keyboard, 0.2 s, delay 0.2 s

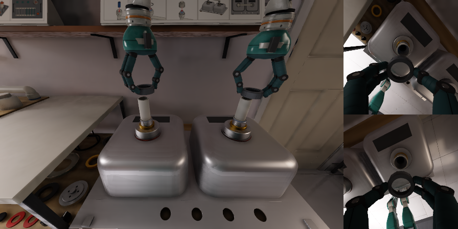R 249 110 344, 1 100 -1, 93 -1 -36, 49, tips 0 -33 145, 12 32 146, -12 33 146. L -82 101 352, -2 100 1, 77 1 64, 49, tips 0 33 145, 12 -34 146, -12 -32 146. Base. Head 0 30. Camera 269, 0 50 87, 100 0 0

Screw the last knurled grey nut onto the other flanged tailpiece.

R> x15 L> x15 B 0 -2 0.0
